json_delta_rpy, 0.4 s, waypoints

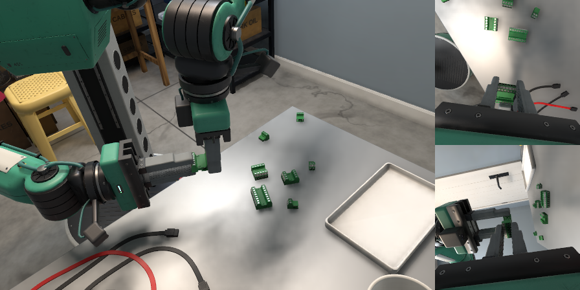R 554 416 111, -19 98 0, -1 0 -100, 14. L 545 458 115, 1 -6 -100, 99 15 0, 30. Camera 939 515 473, -76 -9 -64, -2 99 -12

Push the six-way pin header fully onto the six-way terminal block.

{"right": {"position": {"x": -3.9, "y": 7.3, "z": 2.3}, "rotation": {"roll": 0.5, "pitch": -0.1, "yaw": 0.0}, "grip": 0.00}, "left": {"position": {"x": -3.5, "y": 6.4, "z": 2.2}, "rotation": {"roll": 0.8, "pitch": 0.1, "yaw": -0.1}, "grip": 0.00}}
